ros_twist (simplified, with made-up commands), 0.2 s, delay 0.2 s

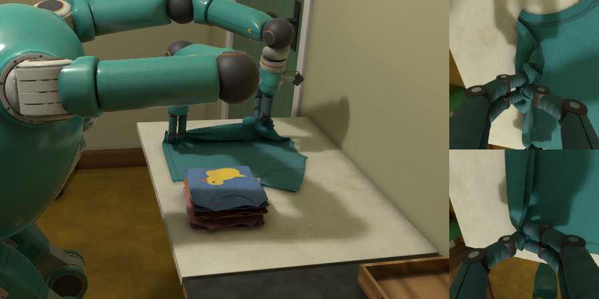R 371 100 820, 0 34 -94, 0 -94 -34, 0, tips 0 -7 143, 12 7 144, -12 6 144. L 592 82 862, -1 24 -97, -16 -96 -23, 0, tips 0 6 142, 12 -5 144, -12 -6 144. Base. Camera 135 -1285 1418, 24 88 -41, 97 -23 6

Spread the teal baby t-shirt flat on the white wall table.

right_twist: {linear: {x: -0.002, y: -0.011, z: -0.007}, angular: {x: 0.16, y: -0.01, z: 0.00}}
right_gripper: {position: 0.000}
right_thumb: {thumb_x: 0.000, thumb_y: 0.000, thumb_z: 0.000}
right_index: {index_x: 0.000, index_y: 0.000, index_z: 0.000}
right_middle: {middle_x: 0.000, middle_y: 0.000, middle_z: 0.000}
left_twist: {linear: {x: 0.001, y: -0.046, z: -0.029}, angular: {x: 0.11, y: 0.04, z: -0.27}}
left_gripper: {position: 0.000}
left_thumb: {thumb_x: 0.000, thumb_y: 0.000, thumb_z: 0.000}
left_index: {index_x: 0.000, index_y: 0.000, index_z: 0.000}
left_middle: {middle_x: 0.000, middle_y: 0.000, middle_z: 0.000}
cmd_vel: {linear: {x: 0.000, y: 0.000}, angular: {z: 0.00}}
